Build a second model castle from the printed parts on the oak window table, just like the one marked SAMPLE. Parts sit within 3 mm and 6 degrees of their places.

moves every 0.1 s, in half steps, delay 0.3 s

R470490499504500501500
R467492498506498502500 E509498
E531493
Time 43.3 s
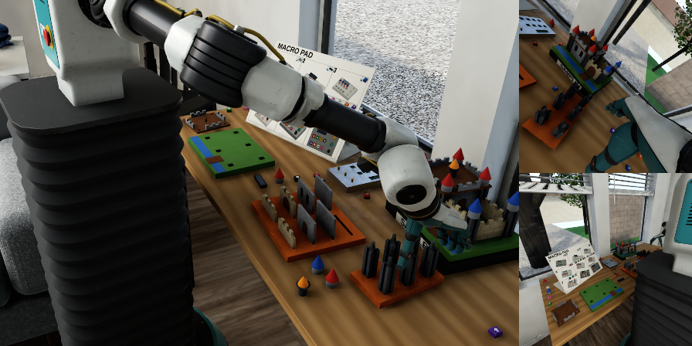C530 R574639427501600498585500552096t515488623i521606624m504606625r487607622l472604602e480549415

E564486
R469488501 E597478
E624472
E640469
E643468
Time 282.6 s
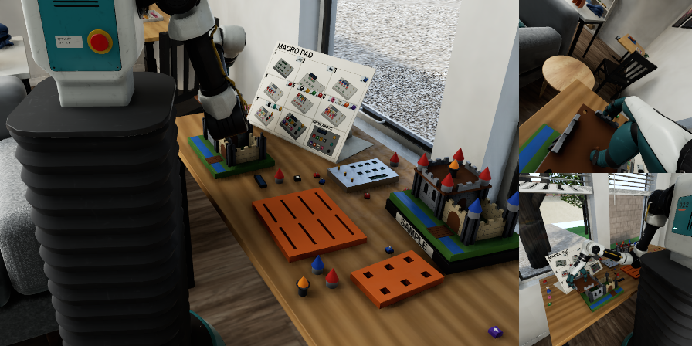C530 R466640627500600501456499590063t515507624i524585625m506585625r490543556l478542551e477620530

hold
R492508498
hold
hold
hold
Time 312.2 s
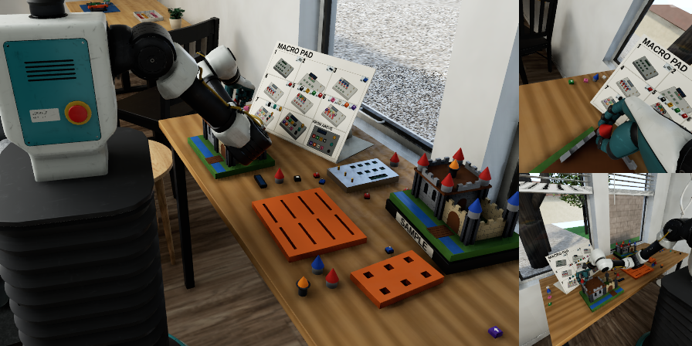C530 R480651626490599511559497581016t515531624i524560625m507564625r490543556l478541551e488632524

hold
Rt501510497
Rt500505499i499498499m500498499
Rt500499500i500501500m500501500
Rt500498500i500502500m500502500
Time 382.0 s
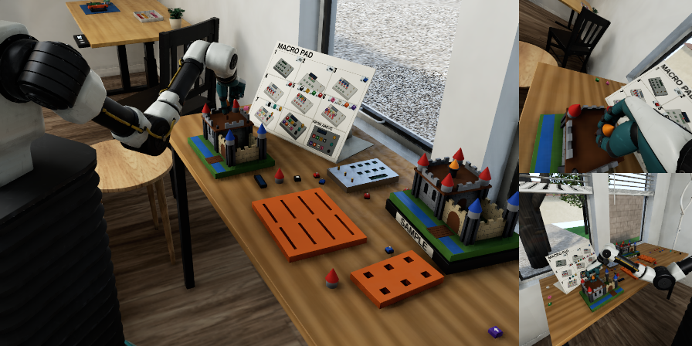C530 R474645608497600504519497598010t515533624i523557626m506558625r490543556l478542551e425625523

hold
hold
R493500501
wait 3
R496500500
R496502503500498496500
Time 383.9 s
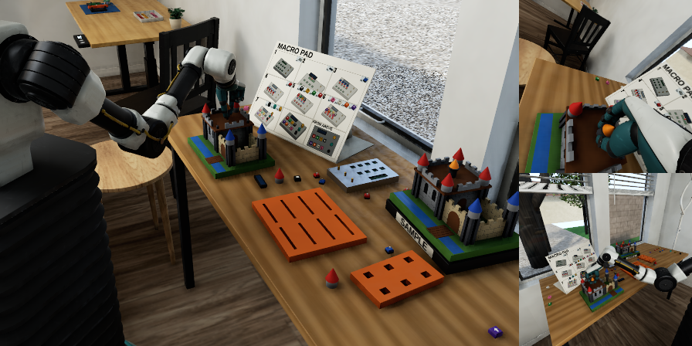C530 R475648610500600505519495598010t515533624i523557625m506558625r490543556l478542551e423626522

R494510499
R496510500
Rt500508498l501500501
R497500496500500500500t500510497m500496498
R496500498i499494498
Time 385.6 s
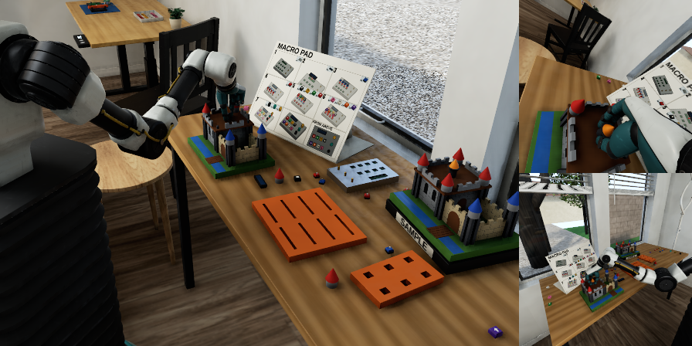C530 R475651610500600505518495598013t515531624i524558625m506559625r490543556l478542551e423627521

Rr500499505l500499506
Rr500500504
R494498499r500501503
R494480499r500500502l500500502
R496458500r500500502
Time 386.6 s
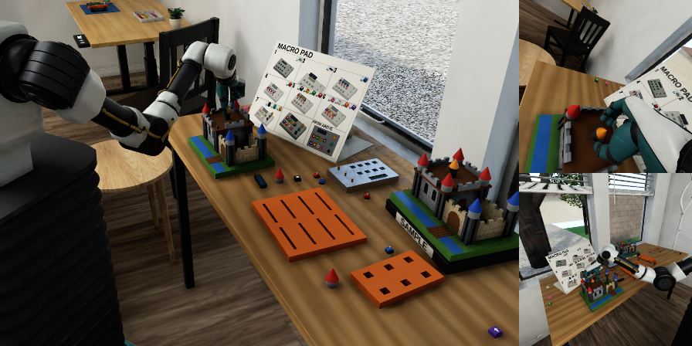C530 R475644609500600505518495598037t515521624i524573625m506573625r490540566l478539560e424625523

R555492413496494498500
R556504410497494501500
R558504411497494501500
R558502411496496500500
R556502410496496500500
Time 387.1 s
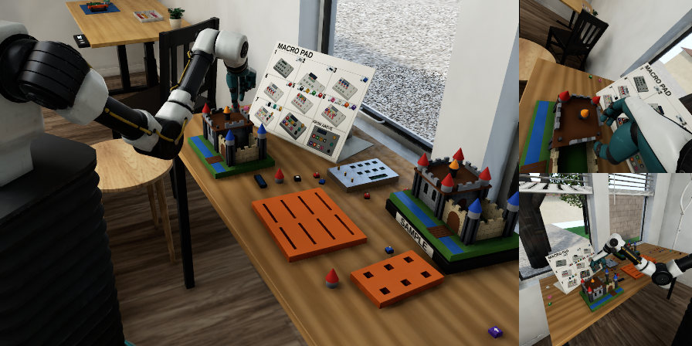C530 R485634595501600504516496599037t515521624i524573625m506573625r490540566l478539560e435626516

R556504410497496501500
R556504410497494501500
R555512411497494501500
R552524419496496500500
R538546438498498499500
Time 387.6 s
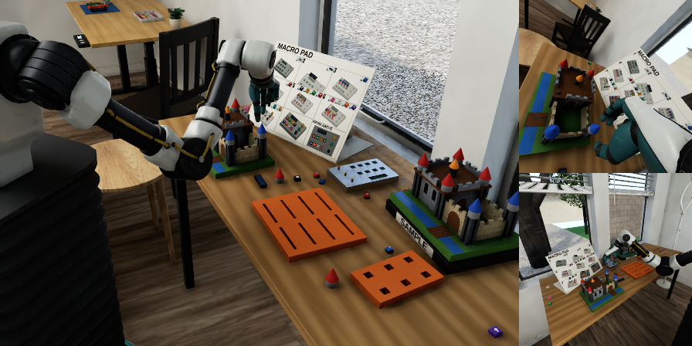C530 R501635572500600501512499599037t515521624i524573625m506573625r490540566l478539560e454627493

R521568463
R505582485
R498584495
R495572497
R495558497498500499500
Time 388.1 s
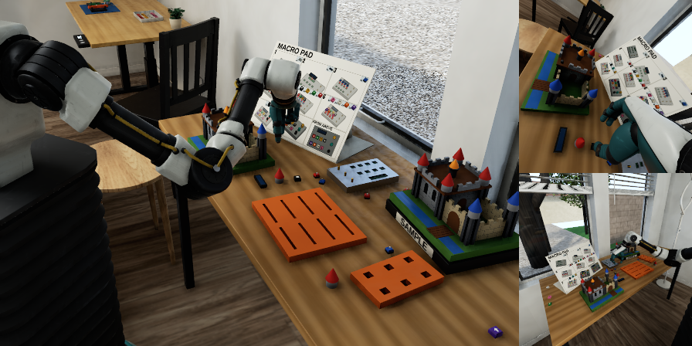C530 R513643555500600500509500600037t515521624i524573625m506573625r490540566l478539560e464623471

R495534497
hold
R496502498
hold
hold
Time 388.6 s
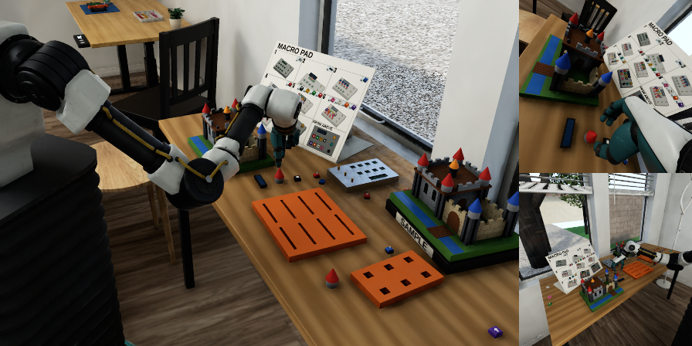C530 R513660554500600499509501600037t515521624i524573625m506573625r490540566l478539560e459628469

R498516499t500498500i500503500m500503500
R499534502502502501500
R497546501
R496546498
R496540498
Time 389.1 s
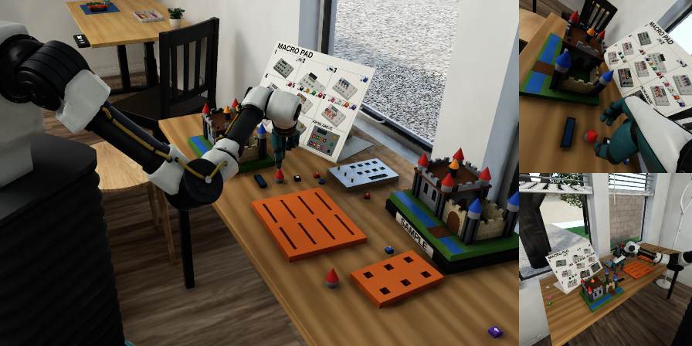C530 R513661554500600499509501600038t515520624i524573625m506573625r490540566l478539560e459629470

R496534498
R495526497
R496522496
R496512498
hold
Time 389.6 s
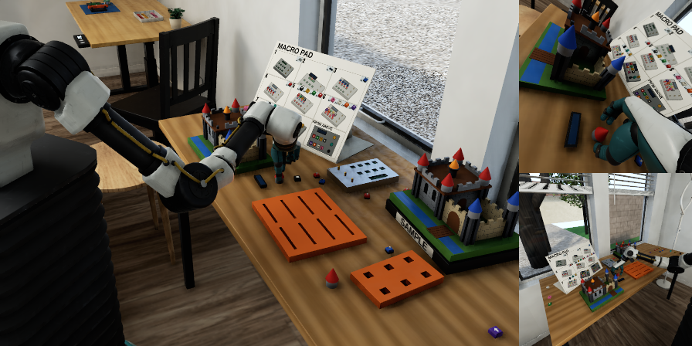C530 R514672555500600500510500600042t514519624i524575625m506575625r490540566l478539560e456631471

hold
R495498497
hold
Rt501505500i500495500m500496500
hold
Rt500505500i500495500m500496500
Rt500504500i500495500m500496500
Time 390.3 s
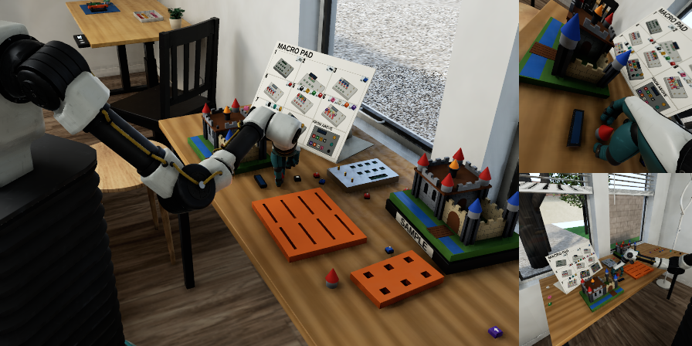C530 R513675555500600500510500600042t514519624i524575625m506575625r490540566l478539560e455632471

Rt500503500i500495500m500496500
Rt500503500i500495500m500496500
Rt500504500i500495500m500496500
Ri500495500m500496500
Rt500504500i500495500m500496500
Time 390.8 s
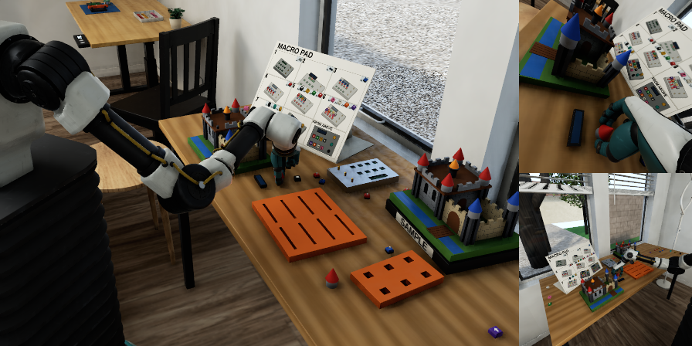C530 R514675555500600500510500600028t515526624i524567625m506569625r490540566l478539560e455632471

Rt500504500i500495500m500496500
Rt500499500i500499500m500496500
Rt500504499i499498499m500499500
Rt501509498i499496499m500498499r500500498l501500498
Rt501513496i499495498m500497498r500500497
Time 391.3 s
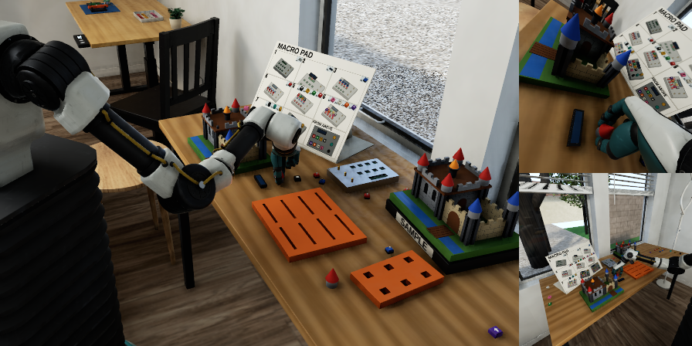C530 R514675555500600500510500600018t515529625i524561626m506563625r490540566l478539560e455632471

R496486498t501511497l501501497
R496464498t501511497i499493498m500494498r500500497
R496442498r500500497l501500497
R497432496r500500497l500500498
R496428498r500500497l500500498
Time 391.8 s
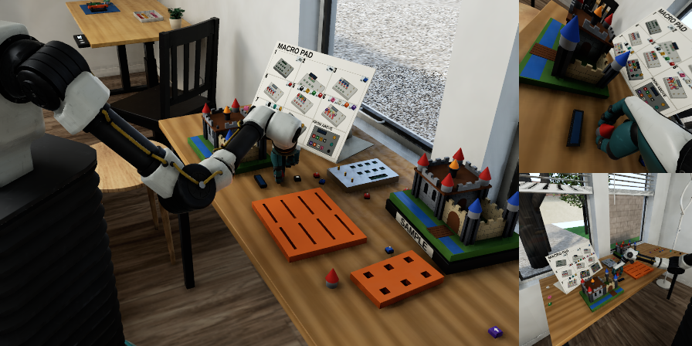C530 R514673555500600500510500600016t515531624i524561625m506564625r490540563l479540557e455632471

R496430498r500501497l500500498
R496432498
R496432498r500501498l500501498
R495428502
R493428505
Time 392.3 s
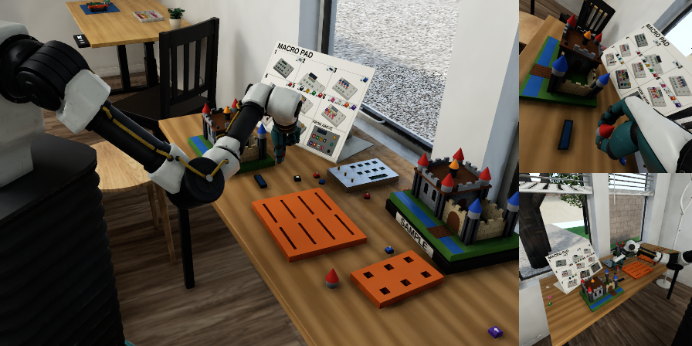C530 R514656555500600500510500600016t515531624i524560626m507563625r490541558l479540554e460628470

R488436514500506500500r499501499l500501499
R483452525500516500500
R479472534498528499500
R478484540498534499500r500501499
R475494546500536500500
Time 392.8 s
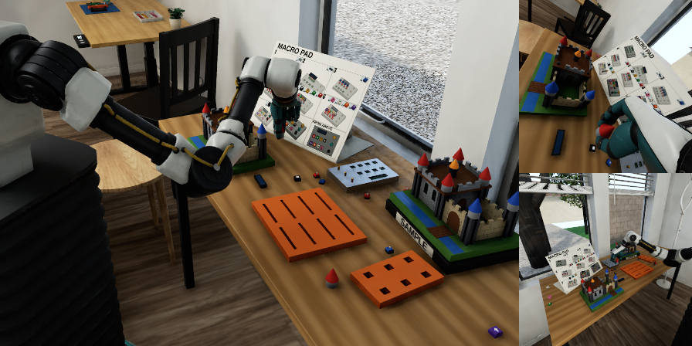C530 R513639557500600500513500599016t515531624i524560626m507563625r490542557l478541552e464623473

R471498548500538500500
R470500550498538499500
R470500552498538499500
R471500553499538497500
R472500551499538497500
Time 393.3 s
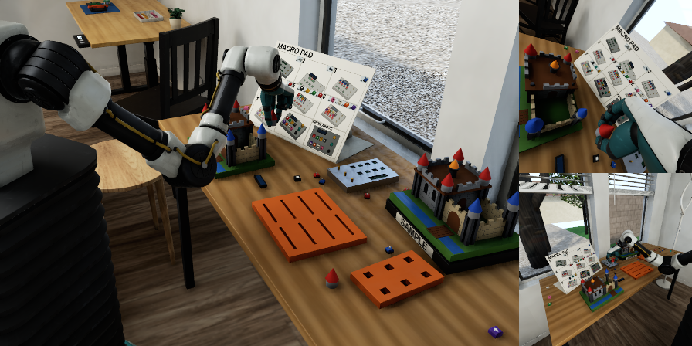C530 R508636568499600500543500590016t515531624i524560626m507563625r490543556l478541551e455628489

R470500550498536499500
R470500552498538499500
R471500553499538497500
R472500551499538497500
R470500550499536497500
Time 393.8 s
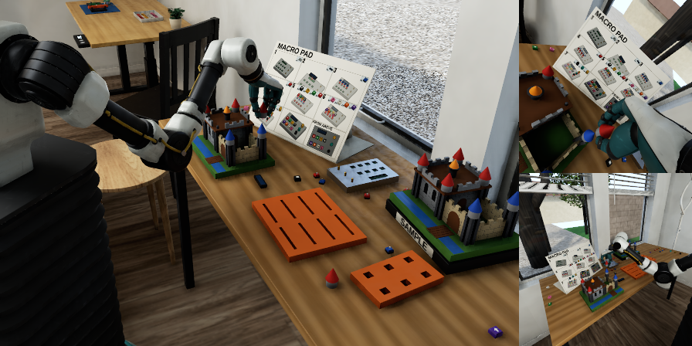C530 R501636581499600500570501571016t515531624i524560626m507563625r490543556l478541551e439629509

R470500550501536498500
R472500546501538498500
R477502538499538497500
R479512532498532499500
R479528534500524500500
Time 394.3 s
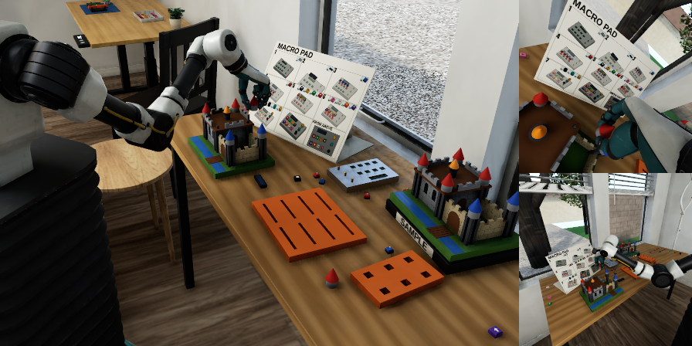C530 R495636594499600500590500544015t515531624i524560626m507563625r490543556l478541551e427623524

R481540529501514498500
R487546516501506498500
R493540505
hold
R495504497
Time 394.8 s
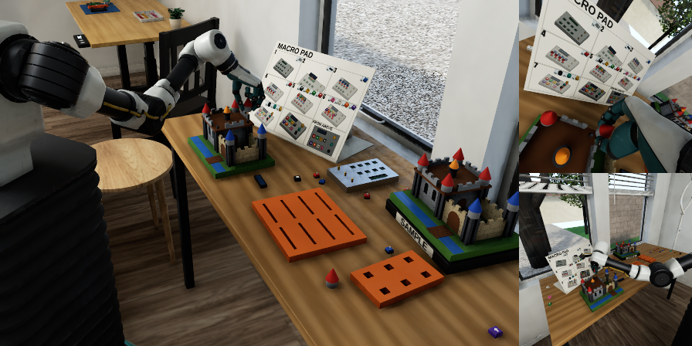C530 R491642603500600500597500522015t515531624i524560626m507563625r490543556l478541551e422616531

hold
R494500499
hold
R496502500499498493500
R496506500498498486500
R496510500
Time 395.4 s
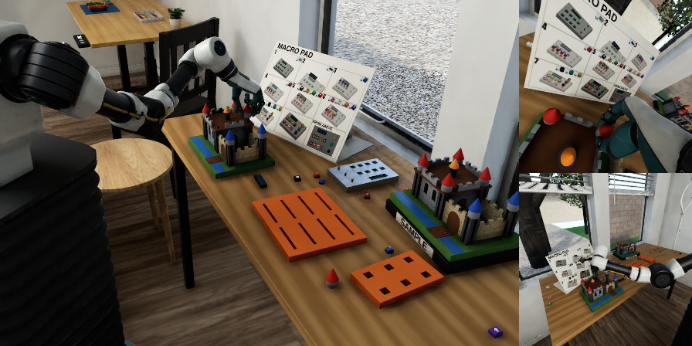C530 R491646603500600500598500522015t515531624i524560626m507563625r490543556l478541551e421617531

R496512500498500495500
R496510498
R495510497
R495510497
R495510497
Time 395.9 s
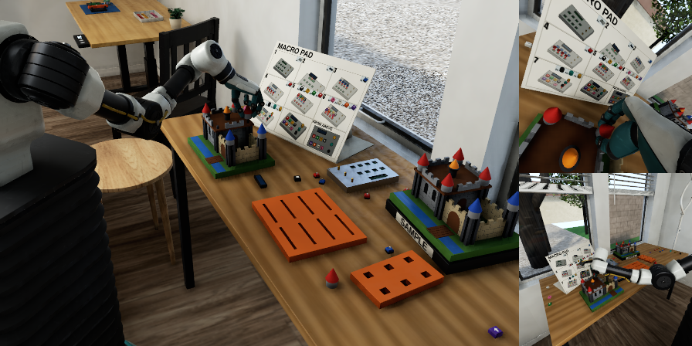C530 R491647604506600499597494522015t515531624i524560626m507563625r490543556l478541551e420618530

R496510498
R496510498m499494497
R496510500
R495510497
hold
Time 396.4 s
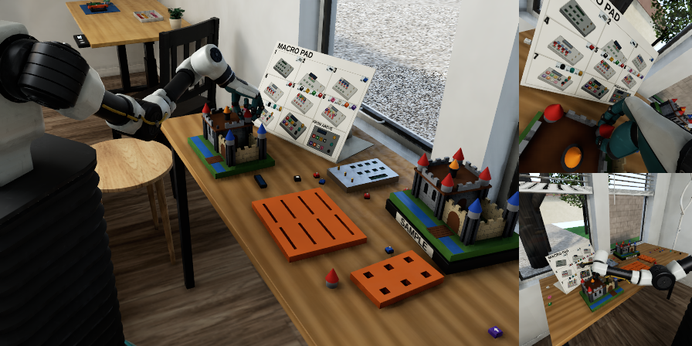C530 R491650604506600499597494522015t515531624i524560626m507563625r490543556l478541551e420619530

hold
hold
R496500498
hold
hold
hold
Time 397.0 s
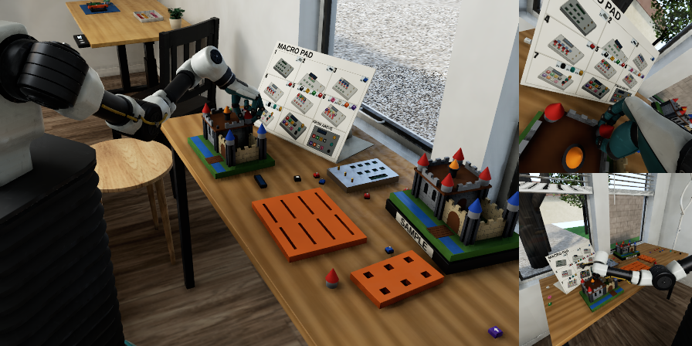C530 R491651604506600499597494522015t515531624i524560626m506562625r490543556l478541551e420619530

hold
hold
Rt501505499i499497499m500497499
R494500499t499500500i500499500m500499500
Rt500498500i500502500m500502500
Rt500496500i500504500m500504500
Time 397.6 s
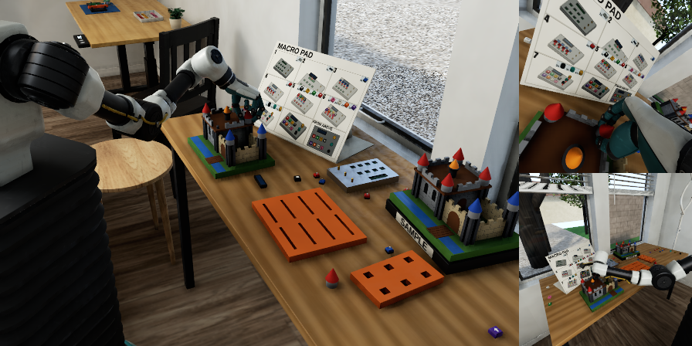C530 R491651604506600499597494522015t515531624i524560626m506562625r490543556l478541551e420619530

Rt500491500i501514500m500510500r500499502l500499502
Rt500489500i500512500r500497503l500499504
Rt500490500m500505500r500498506l500499503
Rt500492500i499501499r500499504l501499505
Rl501499504
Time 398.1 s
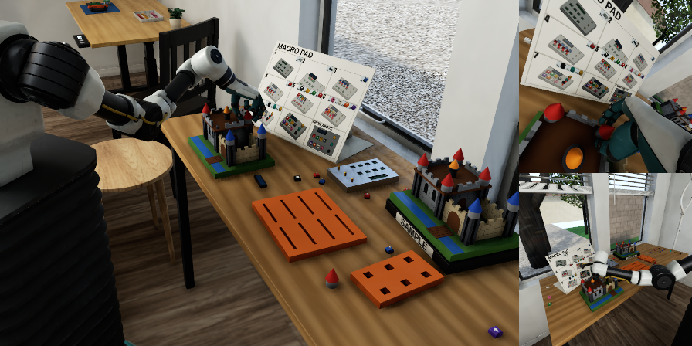C530 R491651604506600499597494522030t515525624i525569626m506570625r490542557l478541552e420619530

Rr500500502l501499504
R495488497t500498500r500500502l500500502
R495466497t500499500r500500502l500500501
R500444491501500498500t500504500r500500502
R507436477500502500500t500505500r500500502
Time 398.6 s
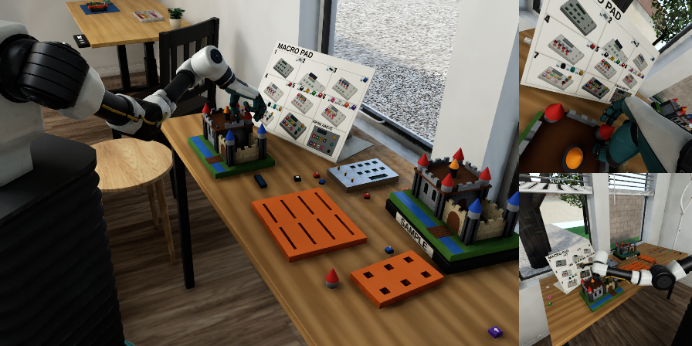C530 R491651604506600499597494522041t515516624i524572625m506573625r490540563l479539559e420619530

R518450451500506500500
R530474426500512500500
R540494406500514500500
R544498399501516503500t500501500
R544496399501516503500
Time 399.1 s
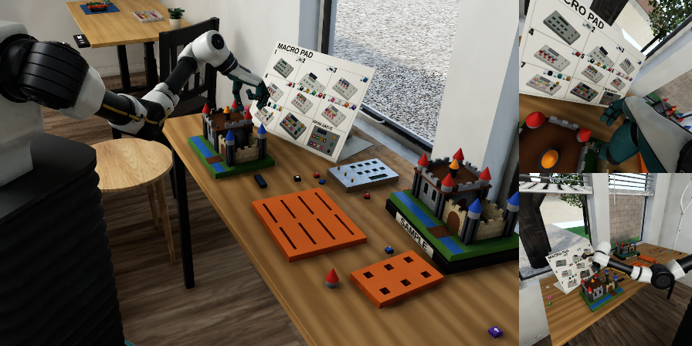C530 R494638597506600499598494519038t515520624i524572625m506573625r490540565l478539559e421618530

R543496401499516502500
R541498404500514500500
R540500406500516500500
R531510424499512502500
R519526453
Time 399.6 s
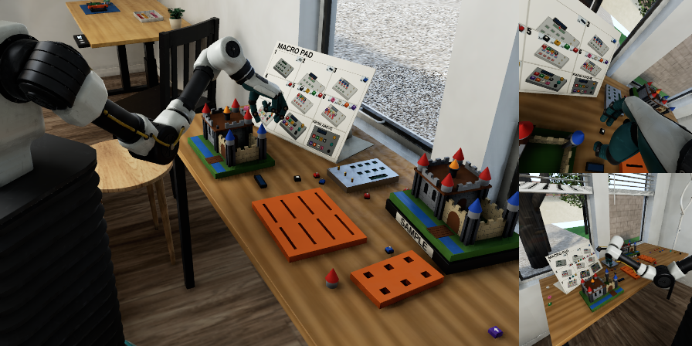C530 R506638572504600500600496505037t515521624i524572625m506573625r490540566l478539559e431628517

R505530480498502499500
hold
R496504500
hold
hold
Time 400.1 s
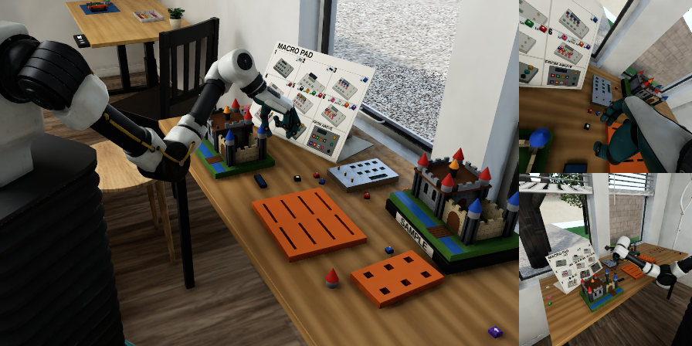C530 R513642558503600500600497497037t515521624i524572625m506573625r490540566l478539559e438633504

B500500499
B500500491
B500499475
B499499459
B499498446
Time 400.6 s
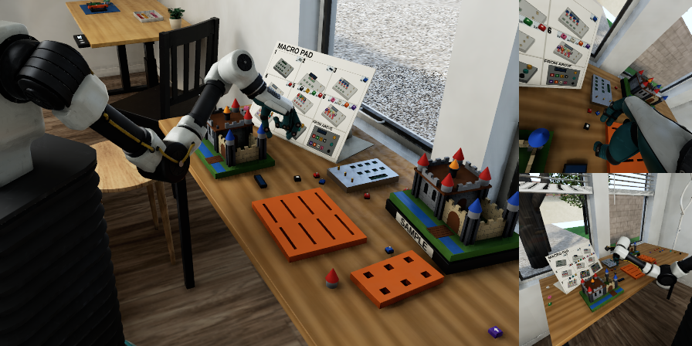C530 R513642557503600499600497497037t515521624i524572625m506573625r490540566l478539559e438633504

B499498437
B499498433
B499498436
B499499446
B497500457
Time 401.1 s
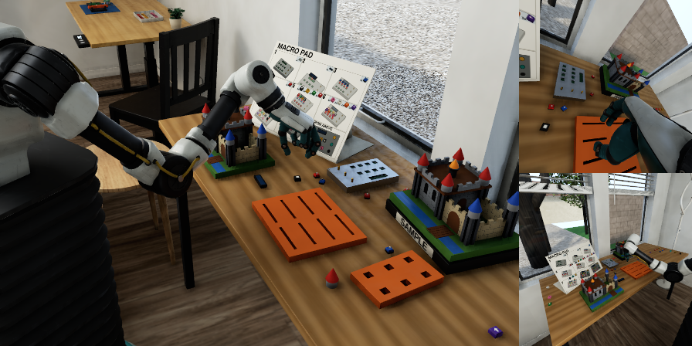C530 R526642527503600499598497479037t515521624i524572625m506573625r490540566l478539559e441633490

B497501474
hold
hold
hold
hold
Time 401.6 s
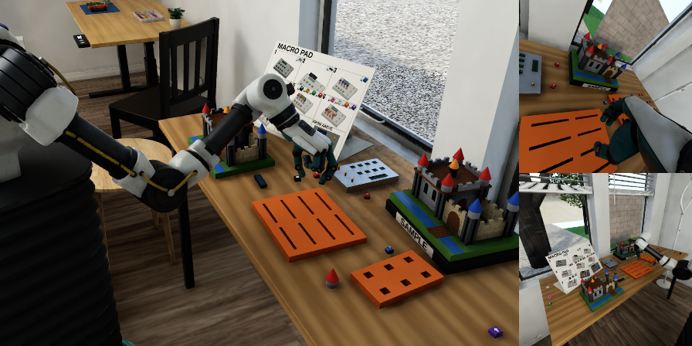C530 R531642501503600498593496464037t515521624i524572625m506573625r490540566l478539559e444633474

hold
R499508474500504500500t500498500i500503500m500503500
R503518446500508500500
R506528420502512500500
R506532406502514502500
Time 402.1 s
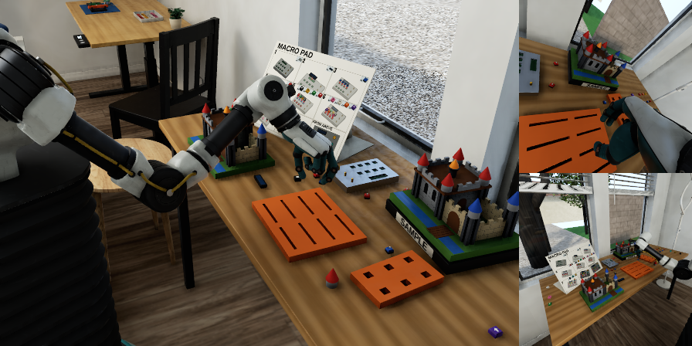C530 R531642500503600498593497464037t515521624i524572625m506573625r490540566l478539559e444632473

R506534400502514502500
R507534398500514502500
R507534398500514500500
R507532398502514500500
R506532400502514500500
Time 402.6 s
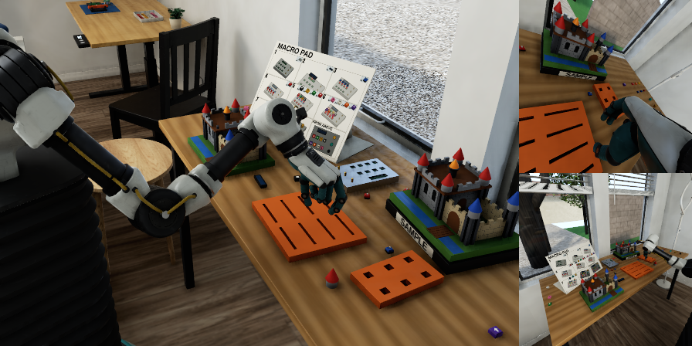C530 R533650478501600499589498454041t515519624i524575625m506576625r490540566l478539559e446635454

R506530406500514502500
R503524426500512502500
R501518446500508500500
R499510472500504500500
R497504490500502500500
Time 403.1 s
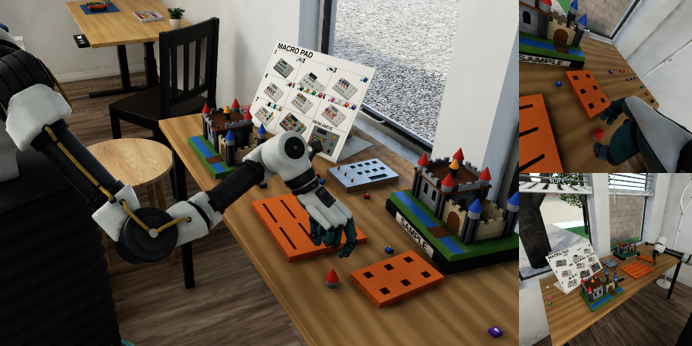C530 R536658453500600500582500443042t515519624i524575625m506576625r490540566l478539559e446631428

hold
hold
hold
R500516502
R504534502
R502546502
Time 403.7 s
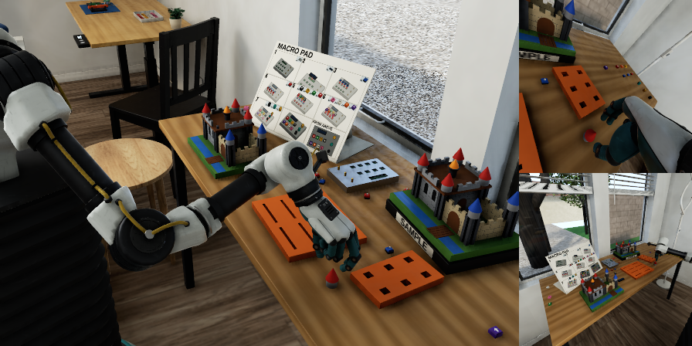C530 R536660448500600500581500441042t515519624i524575625m506576625r490540566l478539559e446628421

R498546502
R496542500
R496536500
R496528500
R496522500
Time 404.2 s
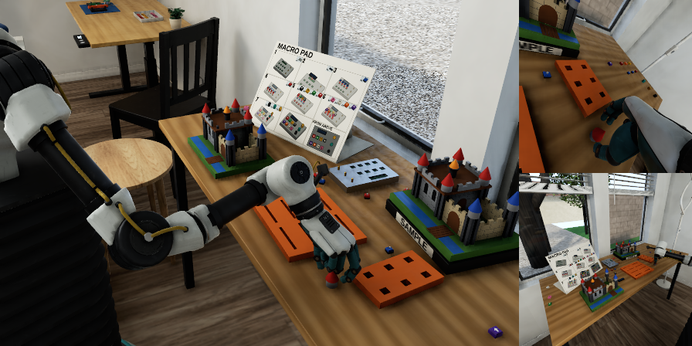C530 R537669449500600500581500441042t515519624i524575625m506576625r490540566l478539559e444631425

R498512500
hold
hold
hold
Rt500505500i500496500m500496500
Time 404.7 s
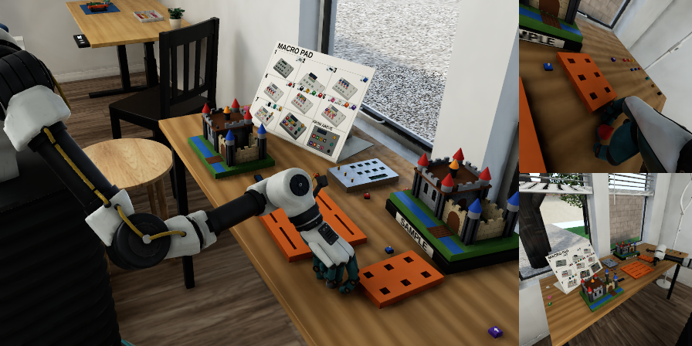C530 R537675448500600500581500441042t515519624i524575625m506576625r490540566l478539559e443633427

hold
R496500500m500496500
Rt500504500i500497500m500496500
Ri500497500m500496500
Rt500503500i500496500m500496500
Rt500503500m500496500
Rt500503500i500497500m500496500
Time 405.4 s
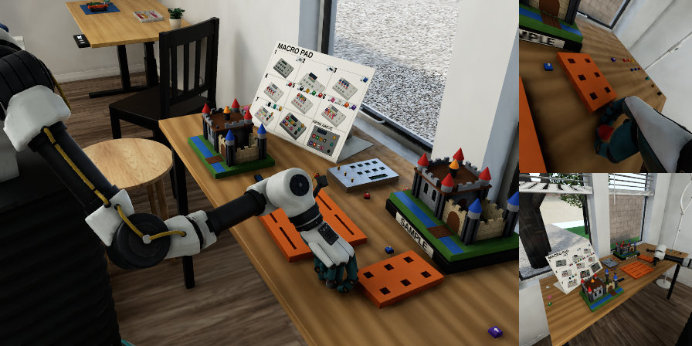C530 R537675448500600500581500441032t515524624i524571625m506571625r490540566l478539559e443633427

Rt500503500i500497500m500496500
Rt500504500i500497500m500496500
Rt500504500i500497500m500496500
Rt500499500i500497500m501500500
Ri500496501
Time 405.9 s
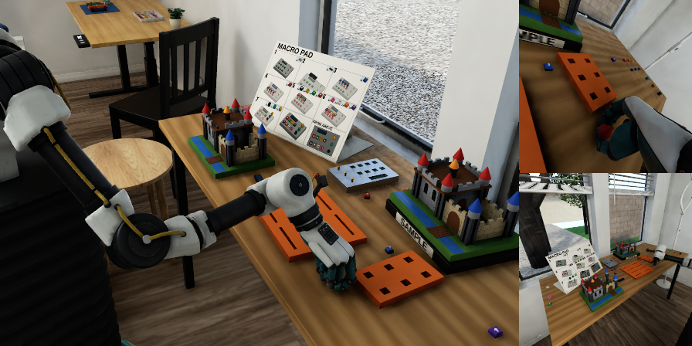C530 R537675448500600500581500441022t515528624i524566625m506564625r490540566l478539559e443633427

Ri500498501m500501500
Rt500506499i500500499m500497499
Rt501511498i499499499m499495499r500501498l501500498
R496488500t501507499i499500499m500497499r500500497
R496466501t500506499i499498499m500496499r500500497l501500497
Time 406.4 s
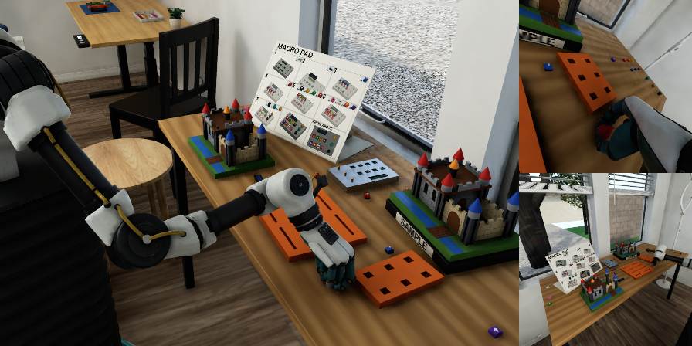C530 R537675448500600500581500441020t515528624i524562626m507563625r490540566l478539559e443633427

R493448509500496500500t500506498i500497498r500500497
R489440521500488500500t500507498i500496499m500495498r500500497l500500498
R483440538500480500500r500500497l500500498
R477440558500472500500r500500497l500501498
R471440571500466500500t500507498l500501498
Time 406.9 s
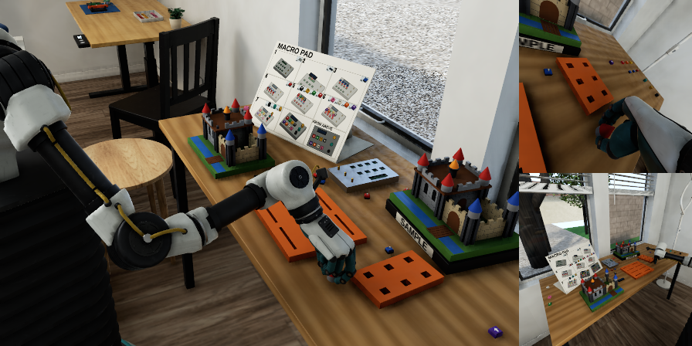C530 R537669449500600500581500442017t516531624i523563625m506563626r490540562l479539556e444631425

R469440575500464500500t500508498r500501498l500501498
R471440573500464500500t500509498i499496499m499495498l500501498
R471440573500464500500r500501498l500501498
R471442573500464500500t500510498m500494498r499501499
R471444571500466500500t500510497i499495498m500493497r499501499
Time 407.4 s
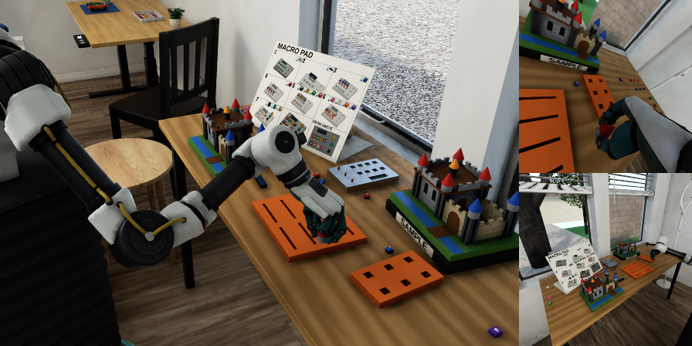C530 R532654463500600500593500463017t516531624i524563625m507563625r490540558l479540553e445631427

R474452559500470500500r499502499
R480462546500478500500
R486476529502486500500
hold
hold
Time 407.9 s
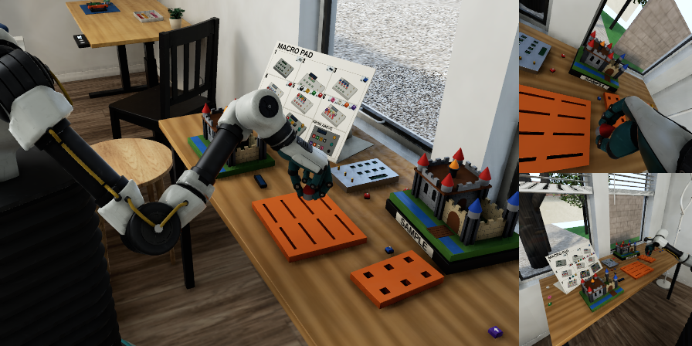C530 R525639481501600500600499493016t515531624i523562625m506562625r490542556l478541551e446633438

hold
hold
R498500502
hold
B500500503
